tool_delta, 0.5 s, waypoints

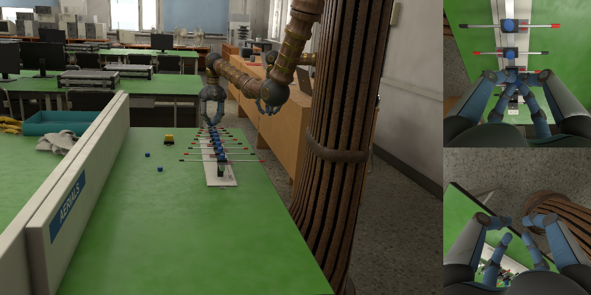R 274 460 2046, 0 100 0, 10 0 -99, 39, tips 0 -29 179, 29 0 179, 0 29 179, -29 0 179. L -28 462 1777, 0 100 -1, -63 -1 -78, 12, tips 0 16 177, 16 0 177, 0 -16 177, -15 0 176. Base. Camera 624, 1 31 95, 100 -4 0

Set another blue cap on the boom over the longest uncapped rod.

R500500500500500500501t500500500i500500500m500500500r500500500 L471449517502499499488t500463470i450501452m501550451r549500453 B500500500
